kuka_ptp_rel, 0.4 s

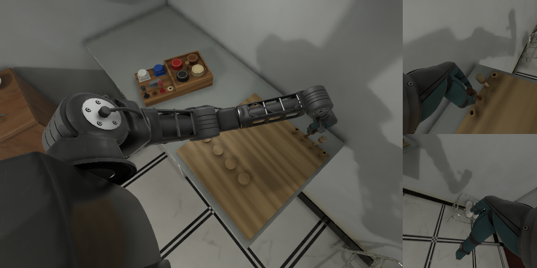R joints -54 54 47 131 58 -57 14, 367 -465 928, 0 0 -100, 100 0 0, 96, tips 15 -12 123, 21 106 124, 4 106 125, -13 107 122. L joints 40 14 -19 67 22 -66 3, 710 230 861, -1 -1 -100, -99 15 1, 8, tips 15 -31 124, 16 -64 125, 6 -43 71, -10 -40 64. Torso joints 358. Base. Head 72 64. Camera 179 59 1501, 14 42 -90, 95 -31 0

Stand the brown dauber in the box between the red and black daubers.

R: PTP_REL {A1 -0.06, A2 -0.09, A3 0.04, A4 0.07, A5 0.00, A6 -0.03, A7 -0.03}
L: PTP_REL {A1 2.20, A2 2.48, A3 1.78, A4 8.86, A5 1.66, A6 -10.55, A7 1.28}
L: GRIP(0.0)
L: SET_thumb({thumb_x -0.1, thumb_y -1.3, thumb_z 0.5})
L: SET_middle({middle_x 0.1, middle_y -0.1, middle_z -4.4})
L: SET_ring({ring_x 0.0, ring_y -0.1, ring_z -4.4})
